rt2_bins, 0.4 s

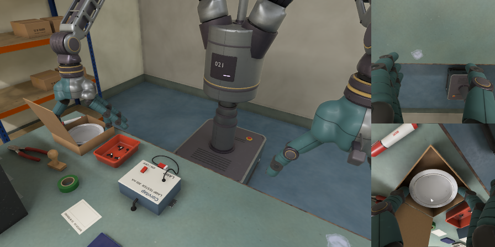R 877 -298 798, 10 9 -99, -70 71 0, 155, tips 0 -92 233, 37 164 206, 0 92 236, -37 169 202. L 824 562 935, 0 0 -100, 1 -100 0, 202, tips 0 120 232, 37 -117 235, 0 -117 235, -37 -117 235. Camera 1321 471 1347, -72 -44 -54, -53 85 2

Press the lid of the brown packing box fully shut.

0 128 128 140 128 128 128 54 128 127 128 128 128 128 128 128 128 128 128 128 128 128 128 128 128 128 0 128 128 128 128 128 128 128 128 128 128 128 128
